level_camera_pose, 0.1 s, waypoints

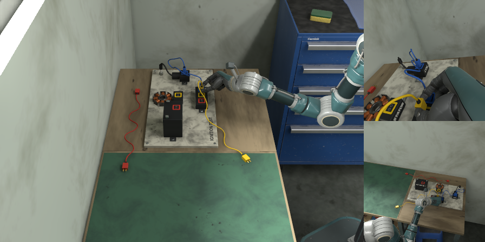R 80 1020 1414, -82 57 3, 2 -3 100, 6, tips 15 33 124, 15 61 126, 7 45 63, -10 43 56, -22 42 51. Base. Camera 1096, 0 65 76, 100 1 0
R520755604418557503502497600006t500500500i500500500m500500500r500500500l500500500 B500500500

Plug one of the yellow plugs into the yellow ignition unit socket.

R520756603418557504504498600000t502513496i502487496m500499500l501499501 B500499501
